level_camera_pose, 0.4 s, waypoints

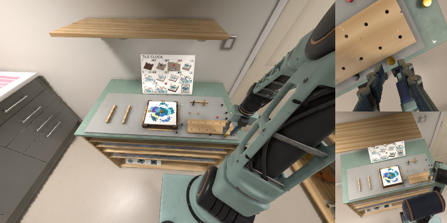R 346 554 324, 0 100 -1, 96 0 -30, 29. Base. Camera 1491, 0 76 65, 100 0 0
R586639331500600499596500470029 B500500500

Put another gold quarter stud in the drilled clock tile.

R587646332500600499596500470029
